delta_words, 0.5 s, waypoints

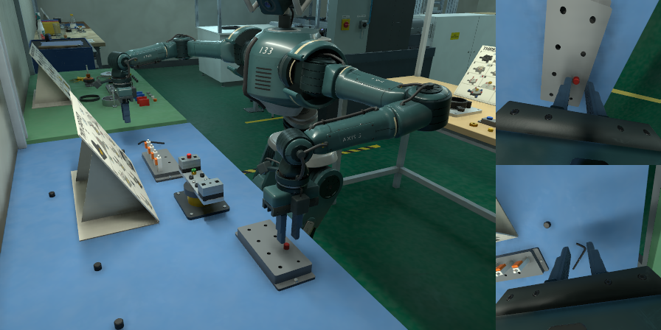R -449 449 1394, 0 100 -1, -43 1 90, 30. L 91 495 713, -1 100 0, 89 1 45, 26. Base. Camera 556, 0 42 91, 100 -1 0

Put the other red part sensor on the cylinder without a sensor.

R right 0 L left 3 down 18 near 2 tipaway 0 close 24 B500500500
